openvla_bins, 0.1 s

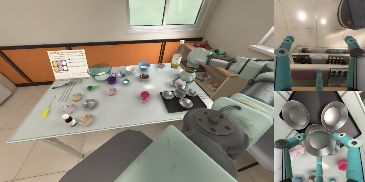R 320 -19 666, 0 71 71, -91 29 -29, 81, tips 0 -49 146, 42 24 147, -42 24 147. L -506 602 -31, 0 71 70, 77 -45 45, 142, tips 0 82 147, 71 -41 147, -71 -41 147. Base. Head -40 45. Camera 547, 0 -71 -70

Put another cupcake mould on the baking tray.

145 134 121 128 128 128 139 128 128 128 128 128 128 128 128 128 128 128 128 128 128 128 255 128 128 128 128 128 128 128 128 128 128 128 128 128 128
